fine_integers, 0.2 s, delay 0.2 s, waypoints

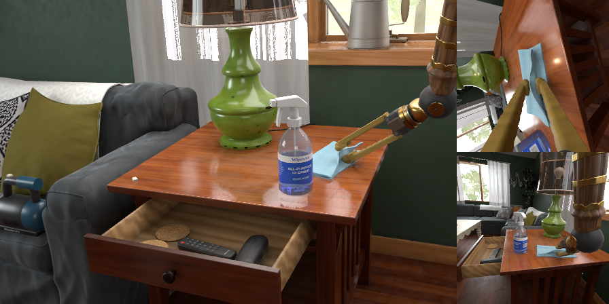R 791 566 670, 20 79 -58, -12 -57 -82, 20. Camera -645 274 1188, 85 41 -33, 41 -91 -7
79126,56611,67022,-21764,2445,-1591,1981

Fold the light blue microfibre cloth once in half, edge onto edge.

78989,54817,69105,-22488,2109,-1613,2279
